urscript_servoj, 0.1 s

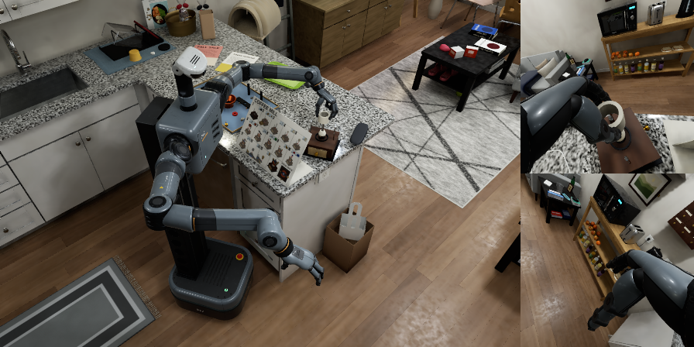R joints 52 93 -52 98 86 -51 19, 628 -446 314, 0 0 -100, 100 7 0, 96, tips 16 -13 122, 29 106 123, 6 107 124, -18 107 121. L joints -6 78 8 91 102 -58 -5, 522 514 221, -3 -35 -93, -100 6 0, 50, tips 17 -10 124, 26 -76 125, 6 -77 124, -14 -43 56. Torso joints 839. Base. Camera 739 -1152 1494, -23 66 -71, 95 30 -2
servoj([0.9092, 1.6167, -0.9089, 1.7062, 1.5012, -0.8916, 0.3403]) # right
rq_move(0) # right
set_thumb([0.016, -0.013, 0.122]) # right
set_index([0.029, 0.106, 0.123]) # right
set_middle([0.006, 0.107, 0.124]) # right
set_ring([-0.018, 0.107, 0.121]) # right
servoj([-0.1002, 1.3697, 0.1425, 1.5956, 1.7854, -1.0092, -0.0820]) # left
rq_move(123) # left
set_thumb([0.017, -0.010, 0.124]) # left
set_index([0.026, -0.076, 0.125]) # left
set_middle([0.006, -0.077, 0.124]) # left
set_ring([-0.014, -0.043, 0.056]) # left
set_torso([0.839])
set_base([0.000, 0.000, 0.0000])

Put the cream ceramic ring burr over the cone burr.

servoj([0.9057, 1.6156, -0.9103, 1.7037, 1.5021, -0.8868, 0.3379]) # right
set_thumb([0.017, -0.012, 0.122]) # right
set_index([0.029, 0.107, 0.123]) # right
servoj([-0.0833, 1.3170, 0.0658, 1.5678, 1.7564, -0.9509, -0.1271]) # left
rq_move(162) # left
set_thumb([0.018, -0.027, 0.122]) # left
set_index([0.025, -0.066, 0.123]) # left
set_middle([0.006, -0.069, 0.122]) # left
set_ring([-0.013, -0.043, 0.057]) # left
set_torso([0.841])
set_base([0.000, 0.000, 0.0002])
